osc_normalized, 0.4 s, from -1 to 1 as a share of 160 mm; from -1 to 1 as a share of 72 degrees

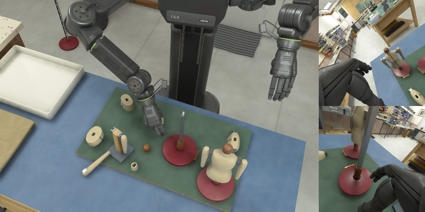R 524 -33 121, -21 28 -94, 94 32 -11, 63, tips 13 1 105, 20 77 105, 5 76 106, -9 34 52, -18 33 48. L 486 295 397, 0 0 -100, -100 0 0, 81, tips 13 10 103, 18 -89 104, 3 -90 105, -11 -90 102, -24 -88 86. Base. Camera 1164 92 1149, -57 -12 -81, -20 98 0

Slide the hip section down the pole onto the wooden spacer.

[-0.268, -0.319, -0.144, 0.006, 0.074, -0.042, -1.00, 0.003, -0.031, -0.006, 0.001, 0.035, 0.001, 0.000, 0.036, 0.002, 0.000, -0.003, 0.013, 0.002, -0.006, 0.003, -0.001, -0.005, 0.002, 0.000, 0.000, 0.000, -1.00, 0.000, 0.000, 0.000, 0.000, 0.000, 0.000, 0.000, 0.000, 0.000, 0.000, 0.000, 0.000, 0.000, 0.000, 0.000, 0.000, 0.000, 0.000]
